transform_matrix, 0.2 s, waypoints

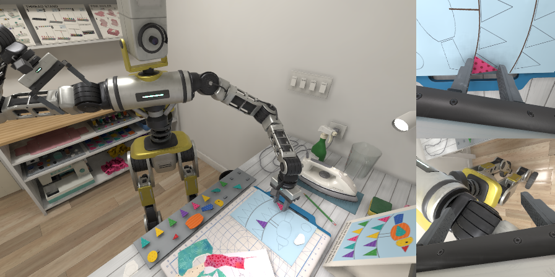R 127 -242 1264, -8 55 -83, 48 -71 -52, 110. L 390 431 798, -1 0 -100, -98 -20 1, 39. Base. Camera 832 -7 1489, -81 24 -54, 29 96 -2
right matrix: 0.874 0.479 -0.084 0.127 0.442 -0.710 0.548 -0.242 0.203 -0.515 -0.833 1.264; gripper: 0.110
left matrix: 0.196 -0.981 -0.005 0.390 -0.981 -0.196 -0.002 0.431 0.001 0.005 -1.000 0.798; gripper: 0.039
base: 0.000 0.000 0.000

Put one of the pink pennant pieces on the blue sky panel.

left matrix: 0.196 -0.981 -0.004 0.390 -0.981 -0.196 0.000 0.431 -0.001 0.004 -1.000 0.793; gripper: 0.034
